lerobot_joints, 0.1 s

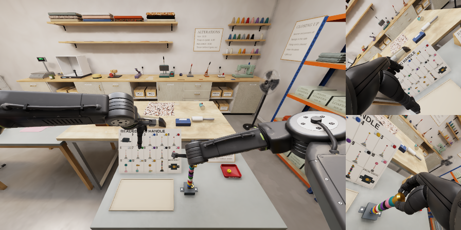R joints 104 30 -120 115 54 -75 115, 509 -105 252, 0 0 -100, 95 -33 0, 18, tips 13 24 104, 20 54 105, 5 54 105, -9 36 47, -19 35 42. L joints 126 40 -113 118 78 -70 81, 502 113 424, 0 0 -100, -100 0 0, 81, tips 13 10 103, 18 -89 104, 3 -90 105, -11 -90 102, -24 -88 86. Torso joints 823. Base. Camera 145 -2 737, 86 -2 -51, -2 -100 0
{"right_j1.pos": 104.3, "right_j2.pos": 29.8, "right_j3.pos": -120.4, "right_j4.pos": 115.4, "right_j5.pos": 54.0, "right_j6.pos": -75.4, "right_j7.pos": 114.6, "right_grip.pos": 23, "right_thumb_x.pos": 13.3, "right_thumb_y.pos": 23.5, "right_thumb_z.pos": 104.0, "right_index_x.pos": 20.0, "right_index_y.pos": 54.4, "right_index_z.pos": 105.3, "right_middle_x.pos": 5.1, "right_middle_y.pos": 54.4, "right_middle_z.pos": 104.9, "right_ring_x.pos": -8.9, "right_ring_y.pos": 36.1, "right_ring_z.pos": 46.7, "right_little_x.pos": -18.5, "right_little_y.pos": 35.3, "right_little_z.pos": 42.3, "left_j1.pos": 126.5, "left_j2.pos": 40.2, "left_j3.pos": -113.1, "left_j4.pos": 118.5, "left_j5.pos": 78.0, "left_j6.pos": -69.8, "left_j7.pos": 80.5, "left_grip.pos": 100, "left_thumb_x.pos": 12.7, "left_thumb_y.pos": 10.4, "left_thumb_z.pos": 103.3, "left_index_x.pos": 17.7, "left_index_y.pos": -89.1, "left_index_z.pos": 104.2, "left_middle_x.pos": 3.4, "left_middle_y.pos": -89.6, "left_middle_z.pos": 105.2, "left_ring_x.pos": -10.5, "left_ring_y.pos": -90.1, "left_ring_z.pos": 102.1, "left_little_x.pos": -23.6, "left_little_y.pos": -87.9, "left_little_z.pos": 85.7, "t1.pos": 822.6, "forward.pos": 0.0, "left.pos": 0.0, "turn_left.pos": 0.0}

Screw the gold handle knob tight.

{"right_j1.pos": 105.1, "right_j2.pos": 29.5, "right_j3.pos": -121.1, "right_j4.pos": 115.4, "right_j5.pos": 54.6, "right_j6.pos": -75.0, "right_j7.pos": 115.0, "right_grip.pos": 24, "right_thumb_x.pos": 13.2, "right_thumb_y.pos": 22.4, "right_thumb_z.pos": 104.0, "right_index_x.pos": 20.5, "right_index_y.pos": 55.0, "right_index_z.pos": 105.3, "right_middle_x.pos": 5.0, "right_middle_y.pos": 56.0, "right_middle_z.pos": 104.9, "right_ring_x.pos": -9.1, "right_ring_y.pos": 36.4, "right_ring_z.pos": 46.7, "right_little_x.pos": -18.2, "right_little_y.pos": 35.3, "right_little_z.pos": 42.2, "left_j1.pos": 126.6, "left_j2.pos": 40.2, "left_j3.pos": -113.0, "left_j4.pos": 118.4, "left_j5.pos": 78.1, "left_j6.pos": -69.9, "left_j7.pos": 80.4, "left_grip.pos": 100, "left_thumb_x.pos": 12.7, "left_thumb_y.pos": 10.4, "left_thumb_z.pos": 103.3, "left_index_x.pos": 17.7, "left_index_y.pos": -89.1, "left_index_z.pos": 104.2, "left_middle_x.pos": 3.4, "left_middle_y.pos": -89.6, "left_middle_z.pos": 105.2, "left_ring_x.pos": -10.5, "left_ring_y.pos": -90.1, "left_ring_z.pos": 102.1, "left_little_x.pos": -23.6, "left_little_y.pos": -87.9, "left_little_z.pos": 85.7, "t1.pos": 821.7, "forward.pos": 0.2, "left.pos": 0.0, "turn_left.pos": 0.0}
